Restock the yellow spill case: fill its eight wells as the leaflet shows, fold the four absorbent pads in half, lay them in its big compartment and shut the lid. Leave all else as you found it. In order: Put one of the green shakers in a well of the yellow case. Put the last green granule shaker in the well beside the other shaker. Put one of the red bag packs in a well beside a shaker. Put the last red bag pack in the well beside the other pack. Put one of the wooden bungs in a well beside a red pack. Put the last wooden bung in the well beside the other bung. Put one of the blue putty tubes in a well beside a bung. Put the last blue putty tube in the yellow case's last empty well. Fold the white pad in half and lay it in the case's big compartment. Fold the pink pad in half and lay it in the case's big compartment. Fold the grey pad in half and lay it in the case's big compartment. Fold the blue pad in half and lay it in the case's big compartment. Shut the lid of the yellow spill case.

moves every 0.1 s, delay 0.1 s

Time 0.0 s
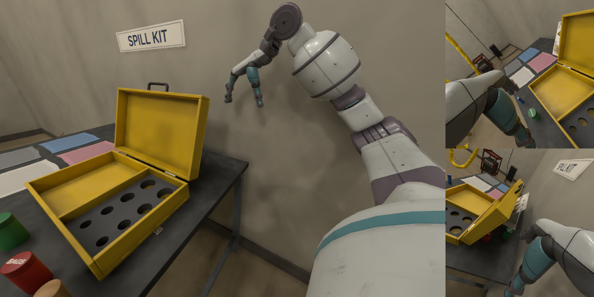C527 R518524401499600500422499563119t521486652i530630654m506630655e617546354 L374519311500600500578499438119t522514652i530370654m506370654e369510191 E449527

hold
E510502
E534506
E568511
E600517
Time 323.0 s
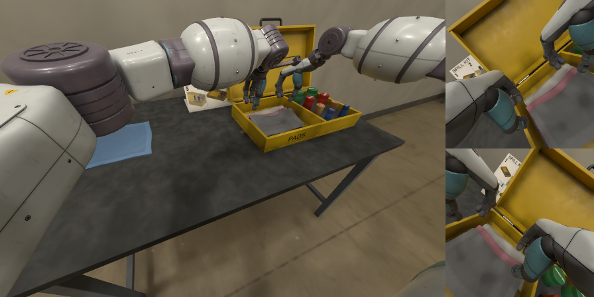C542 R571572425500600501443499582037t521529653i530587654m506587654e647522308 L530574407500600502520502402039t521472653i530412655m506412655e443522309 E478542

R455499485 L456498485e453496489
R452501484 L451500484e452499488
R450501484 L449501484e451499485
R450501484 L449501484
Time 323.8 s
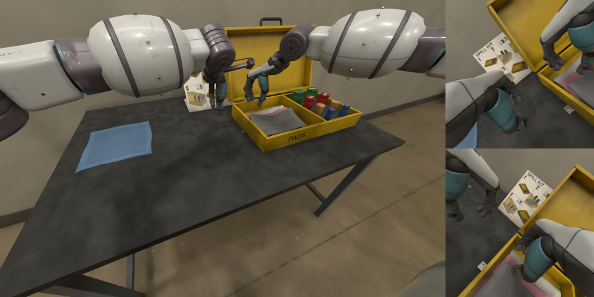C542 R532572412499600501442499581038t521529653i530587654m506587654e637515318 L491573394500600502520502402039t521472653i530412655m506412655e404521296 E478542

R450503484e475491518 L450502484e459503474
R451502486e473490518 L450502485e462502473
R451503488e470490519 L450502487e465502473
R451506493e466492521 L451505492
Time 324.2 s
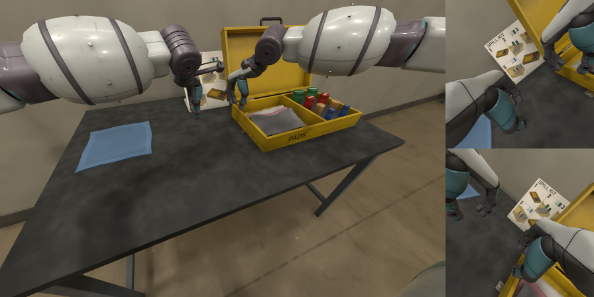C542 R511573405499600501442499581038t521529653i530587654m506587654e626511325 L470574387500600502521502402039t521472653i530412655m506412655e387521285 E478542

R452510498e462494522 L451509497
R452512502e461495521 L452511502
R452513504e458497521 L452512504
R452513505e457499520 L451511504
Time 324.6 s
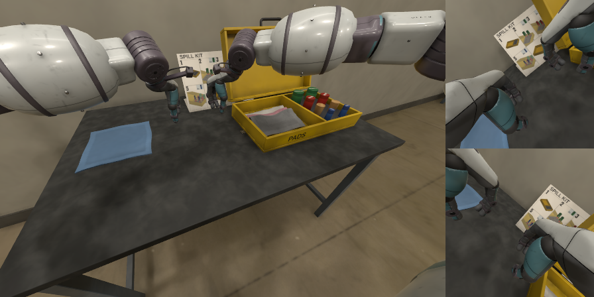C542 R491576404499600500442499581038t521529653i530587654m506587654e611508334 L450577385500600502520502402039t521472653i530412655m506412655e374524274 E478542

R453513504501500500500e457499518 L451511504
R453513504e457500516 L451512504
R453513504e456503515 L452513504
R455513505e458505513 L454512504
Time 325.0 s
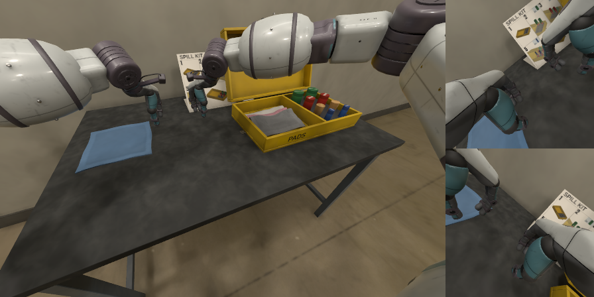C542 R471581405499600500442499581038t521529653i530587654m506587654e592508342 L430582386500600501520501402039t521472653i530412655m506412655e366528266 E478542

R459512504e462504510 L459510504
R470508503e471504507 L470507503
R482506502 L481505501
R492501501 L492501501
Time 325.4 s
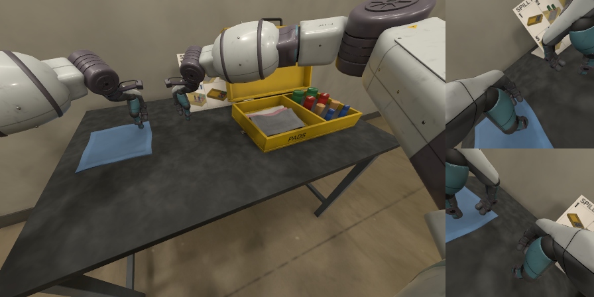C542 R454586407500600500442500581038t521529653i530587654m506587654e577510346 L413586388500600501520501402039t521472653i530412655m506412655e362531260 E478542

hold
L500500500
hold
hold
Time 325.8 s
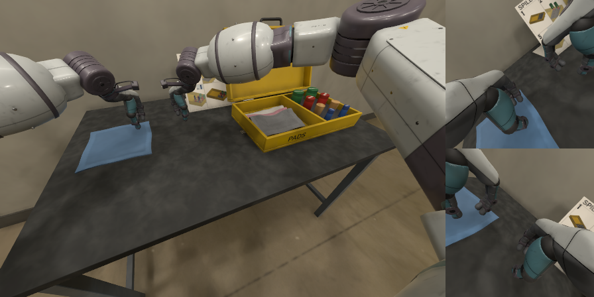C542 R452587407499600501442499581038t521529653i530587654m506587654e574510347 L411587388500600501520501402039t521472653i530412655m506412655e361531259 E478542

hold
B500502500
B500506500
B500511500
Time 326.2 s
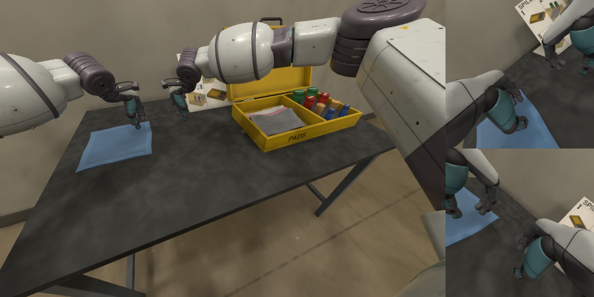C542 R452587407499600501442499581038t521529653i530587654m506587654e574510346 L410587388500600501520501402039t521472653i530412655m506412655e361531259 E478542

B500516500
B500522500
B500527500
B500530500
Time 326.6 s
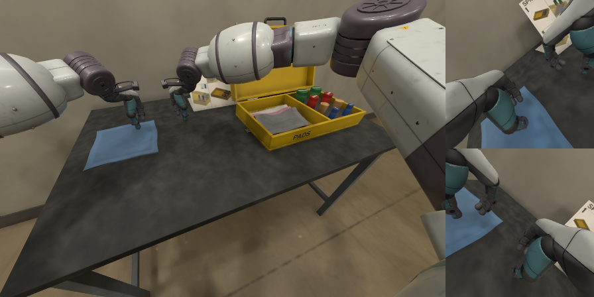C542 R452587407499600501442499581038t521529653i530587654m506587654e575510347 L411587388500600501521501402039t521472653i530412655m506412655e362531259 E478542

B500533500
B500536500
B500537499
B500538499
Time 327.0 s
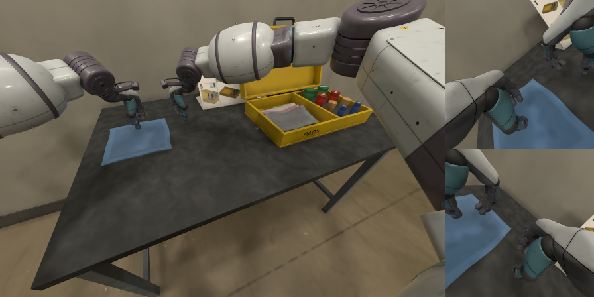C542 R452587407499600501442499581038t521529653i530587654m506587654e576510347 L411587388500600501521502402039t521472653i530412655m506412655e362531260 E478542

B500537500
B500536500
B500534500
B500531500
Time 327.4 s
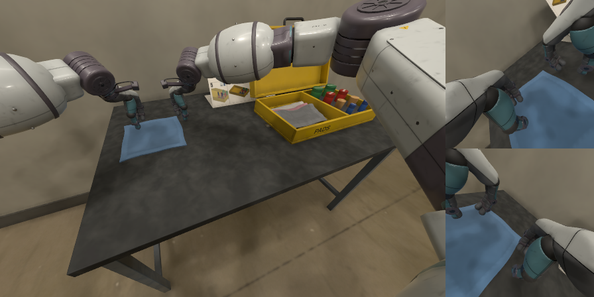C542 R452587407499600501442499581038t521529653i530587654m506587654e576510347 L411587388500600502521502402039t521472653i530412655m506412655e363531260 E478542

B500527500
B500522500
B500517500
B500512500
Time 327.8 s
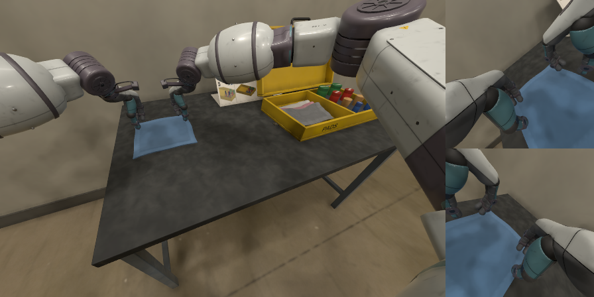C542 R452587407499600501442499581038t521529653i530587654m506587654e576510347 L411587388500600502520502402039t521472653i530412655m506412655e362531260 E478542

B500506500
hold
hold
hold
